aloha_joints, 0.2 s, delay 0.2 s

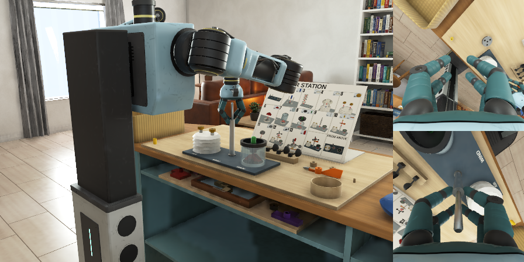R joints 74 13 -78 91 -106 98 113, 438 19 1020, 0 0 -100, -79 61 0, 14, tips 19 -15 130, 19 15 131, -19 6 128, -19 -6 128. L joints 99 83 -73 118 -76 111 -5, 369 356 1190, 0 0 -100, 73 -68 0, 27, tips 19 22 131, 19 -21 131, -19 -22 131, -19 22 131. Torso joints 787. Base. Camera -542 -847 1292, 66 71 -23, 73 -68 -2
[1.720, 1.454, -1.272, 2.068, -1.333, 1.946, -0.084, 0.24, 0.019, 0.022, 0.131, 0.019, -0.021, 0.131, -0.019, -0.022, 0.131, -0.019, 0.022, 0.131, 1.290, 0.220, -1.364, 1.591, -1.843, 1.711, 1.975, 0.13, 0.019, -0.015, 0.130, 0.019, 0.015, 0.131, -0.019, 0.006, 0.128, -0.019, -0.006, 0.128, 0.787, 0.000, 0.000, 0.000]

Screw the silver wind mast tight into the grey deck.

[1.720, 1.454, -1.271, 2.068, -1.333, 1.947, -0.084, 0.25, 0.019, 0.022, 0.131, 0.019, -0.022, 0.131, -0.019, -0.022, 0.131, -0.019, 0.022, 0.131, 1.222, 0.245, -1.282, 1.609, -1.915, 1.772, 2.846, 0.00, 0.019, -0.005, 0.126, 0.019, -0.001, 0.124, -0.019, -0.001, 0.124, -0.019, 0.001, 0.124, 0.787, 0.000, 0.000, 0.000]
